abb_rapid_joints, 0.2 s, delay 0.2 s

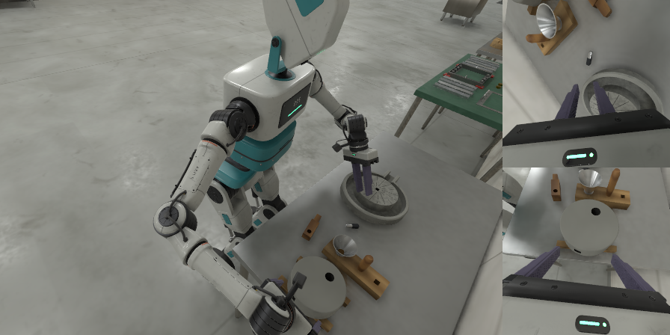R joints 24 68 -20 77 -76 86 -82, 450 -424 842, 13 56 -82, 97 -24 0, 128. L joints 45 28 -53 125 -145 99 -56, 469 70 895, 51 -19 -84, -69 49 -53, 36. Torso joints 335. Base. Camera 435 -739 1599, -36 62 -69, 82 57 8
T_ROB_R: MoveAbsJ [24.2,68.1,-20.0,77.4,-76.1,85.7,-81.6], vmax, fine, tool0;
T_ROB_R: g_MoveTo 128.0;
T_ROB_L: MoveAbsJ [45.4,28.0,-52.6,125.3,-145.2,98.9,-55.9], vmax, fine, tool0;
T_ROB_L: g_MoveTo 36.3;
Set_torso [335.0];
Set_base [0.0,0.0,0.0];

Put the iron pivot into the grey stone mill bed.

T_ROB_R: MoveAbsJ [24.1,68.0,-20.0,77.2,-76.0,85.6,-81.8], vmax, fine, tool0;
T_ROB_L: MoveAbsJ [58.0,18.7,-71.5,114.3,-147.2,103.6,-54.4], vmax, fine, tool0;
Set_base [-0.1,0.0,0.0];
